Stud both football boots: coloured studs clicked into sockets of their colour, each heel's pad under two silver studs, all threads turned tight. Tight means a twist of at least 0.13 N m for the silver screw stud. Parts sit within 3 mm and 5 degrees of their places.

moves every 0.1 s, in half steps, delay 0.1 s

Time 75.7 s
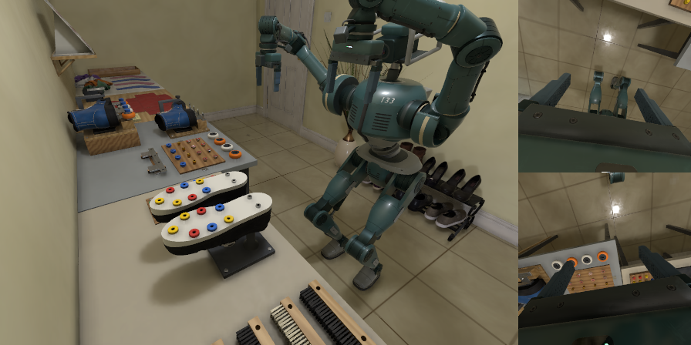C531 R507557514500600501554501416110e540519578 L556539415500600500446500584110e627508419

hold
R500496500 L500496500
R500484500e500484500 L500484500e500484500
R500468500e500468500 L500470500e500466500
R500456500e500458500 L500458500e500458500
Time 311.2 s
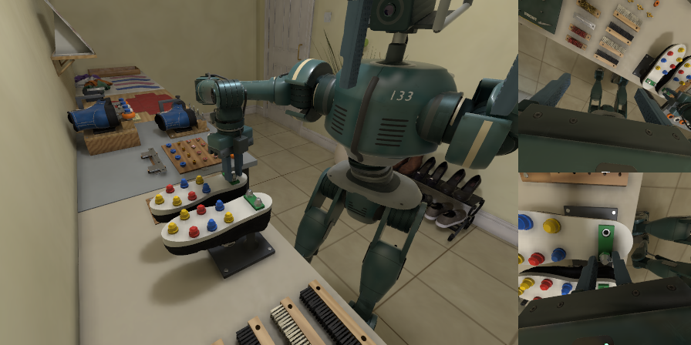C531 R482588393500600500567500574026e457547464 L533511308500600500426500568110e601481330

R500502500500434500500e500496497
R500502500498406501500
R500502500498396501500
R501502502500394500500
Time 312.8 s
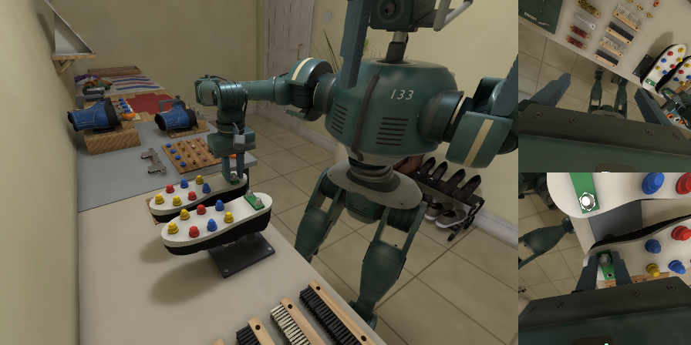C531 R482589393500600500426500433026e457548463 L533511308500600500426500568110e601480329

R500500500500394500500
R500500500498394501500
R500500500498394501500e500496500
R500500500500394500500
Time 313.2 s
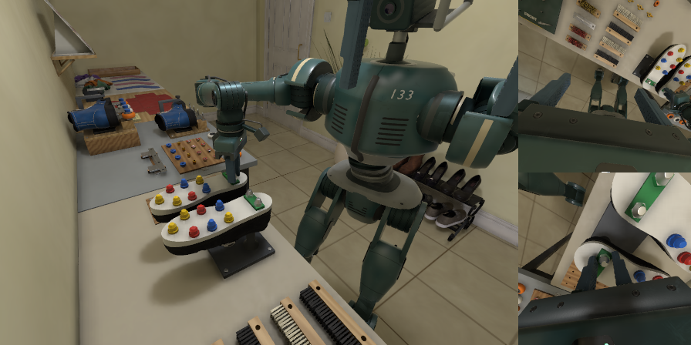C531 R482589393500600500498500400026e457549463 L533511308500600500426500568110e601480329

R500500500500396500500
R500500500500394500500
R500500500500394500500
R500500500497396500500
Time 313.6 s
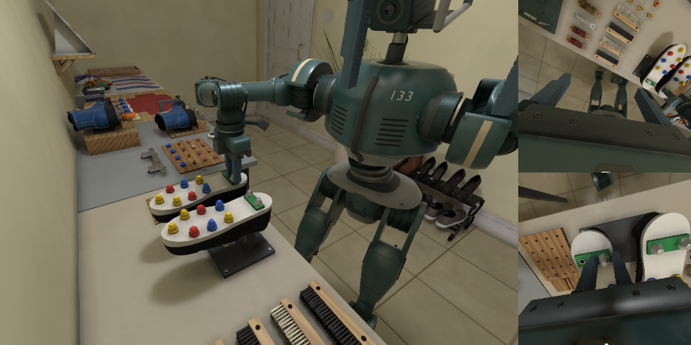C531 R482589393500600500570500429026e457549463 L533511308500600500426500568110e601481329

R500500500497394500500e501496504
R500500500500418500500
R500500500501460502500
hold
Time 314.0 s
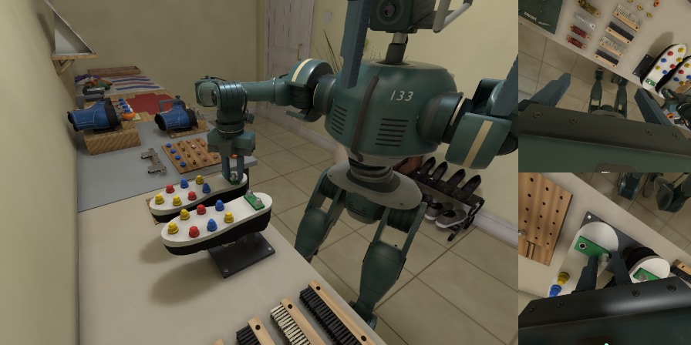C531 R482589393500600500598500478026e457549463 L533511308500600500426500568110e601481330

R500500500500500500500
hold
R500500500500500500474
hold
hold
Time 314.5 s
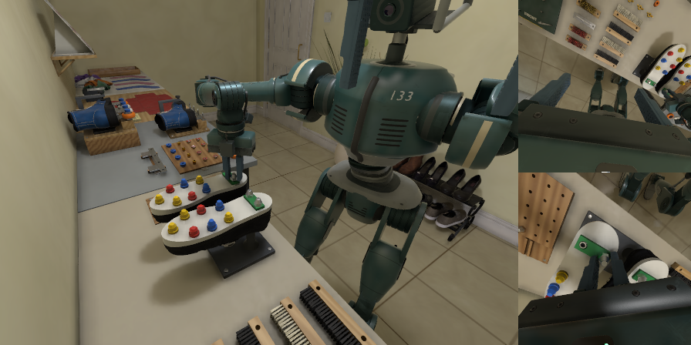C531 R482589394500600500598500479017e457549463 L533511308500600500426500568110e601481330

hold
R502500499500524500500
R502500499500568500500
R502500499500596500500
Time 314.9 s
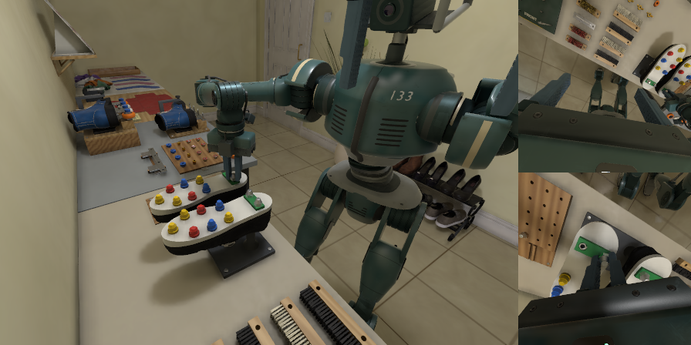C531 R482589394500600500590500456016e457549463 L533511308500600500426500568110e601481330

R502500499500604500500
R502500499502606499500
R502500499502606499500e498494501
R502500499500606500500
